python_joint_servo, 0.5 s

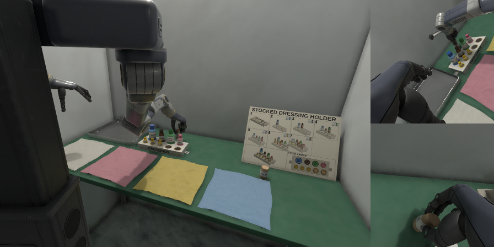R joints -17 48 40 48 -59 -65 56, 646 -299 70, 1 -1 -100, 50 -87 2, 17, tips 15 30 124, 24 61 125, 6 63 125, -10 40 63, -21 39 57. L joints 22 28 -1 117 54 -111 -36, 432 174 288, 16 -21 -97, -60 76 -26, 96, tips 15 12 123, 21 -106 124, 4 -106 125, -13 -107 122, -28 -104 102. Torso joints 639. Base. Camera -436 -315 541, 93 -2 -36, -1 -100 3
right.servo_j([-0.296, 0.836, 0.697, 0.838, -1.031, -1.126, 0.980])
right.gripper.move(0.017)
right.move_thumb(0.015, 0.030, 0.124)
right.move_index(0.024, 0.061, 0.125)
right.move_middle(0.006, 0.063, 0.125)
right.move_ring(-0.010, 0.040, 0.063)
right.move_little(-0.021, 0.039, 0.057)
left.servo_j([0.379, 0.483, -0.011, 2.040, 0.950, -1.944, -0.635])
left.gripper.move(0.096)
left.move_thumb(0.015, 0.012, 0.123)
left.move_index(0.021, -0.106, 0.124)
left.move_middle(0.004, -0.106, 0.125)
left.move_ring(-0.013, -0.107, 0.122)
left.move_little(-0.028, -0.104, 0.102)
torso.move(0.639)
base.move(0.000, 0.000, 0.000)

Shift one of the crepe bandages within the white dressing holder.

right.servo_j([-0.313, 0.860, 0.693, 0.917, -1.014, -1.197, 0.912])
right.gripper.move(0.015)
right.move_thumb(0.015, 0.031, 0.123)
right.move_index(0.024, 0.060, 0.125)
right.move_ring(-0.010, 0.041, 0.063)
